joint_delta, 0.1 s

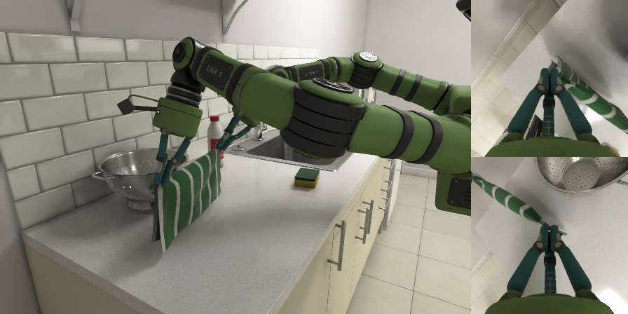R joints 112 -1 -113 59 -51 38 -21, 617 171 170, 35 63 -70, 92 -38 12, 5. L joints 108 50 -92 69 74 -103 -92, 571 437 173, 15 34 -93, 96 -29 4, 4. Torso joints 695. Camera 151 819 383, 52 -80 -30, -84 -54 -2

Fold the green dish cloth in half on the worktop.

R435537564453490497322502 L496492509561491482631496
